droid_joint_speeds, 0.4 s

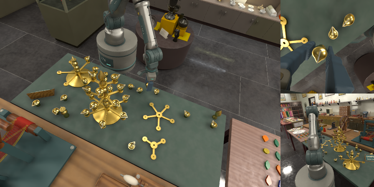R joints -62 31 107 2 42 -69, 267 464 104, -2 -1 -100, -77 -64 2, 36. Torso joints 158. Base. Camera 874 710 878, -53 -26 -81, -54 84 9

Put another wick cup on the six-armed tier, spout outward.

[0.36, -0.41, 0.56, 0.04, -0.17, 1.28, 0.63, 0.000, 0.000, 0.000, 0.000]
